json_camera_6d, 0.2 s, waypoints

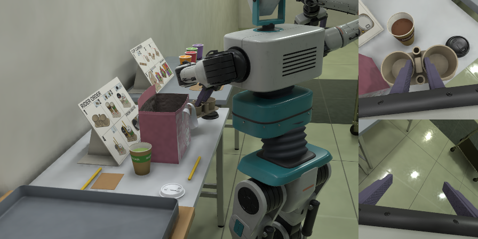R 604 -381 1938, 17 50 85, 92 -39 4, 128. L 103 -81 1980, -36 66 65, 69 -28 67, 32. Base. Camera 775, -5 -93 -36
{"right": {"position": [0.604, -0.381, 1.938], "rotation": [-0.357, -0.769, 0.530, 0.918, -0.395, 0.045], "gripper": 0.128}, "left": {"position": [0.103, -0.081, 1.980], "rotation": [-0.624, -0.694, 0.358, 0.693, -0.279, 0.665], "gripper": 0.032}, "base": [0.000, 0.000, 0.000]}

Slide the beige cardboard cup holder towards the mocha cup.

{"right": {"position": [0.604, -0.381, 1.938], "rotation": [-0.357, -0.770, 0.529, 0.918, -0.395, 0.045], "gripper": 0.128}, "left": {"position": [0.113, -0.047, 1.985], "rotation": [-0.632, -0.689, 0.355, 0.688, -0.288, 0.666], "gripper": 0.030}, "base": [0.000, 0.000, 0.000]}
